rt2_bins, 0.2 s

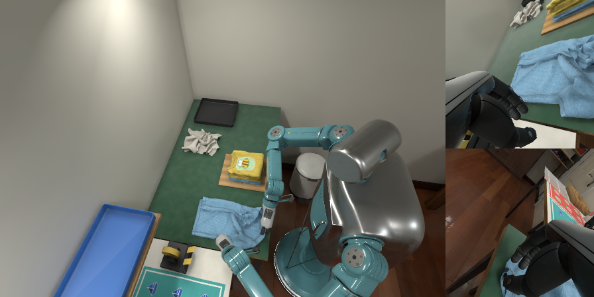R 338 43 49, 0 1 -100, 22 97 1, 21, tips 15 29 124, 21 65 125, 4 65 125. L 509 186 108, 1 0 -100, -70 71 0, 24, tips 15 -28 124, 21 -66 126, 4 -67 125. Base. Camera 413 486 1195, 15 -60 -78, -98 -17 -5

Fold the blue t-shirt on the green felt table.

0 128 125 134 128 128 118 199 128 128 128 128 128 128 128 128 128 128 128 128 128 128 128 192 128 128 128 128 128 128 128 128 128 128 128 128
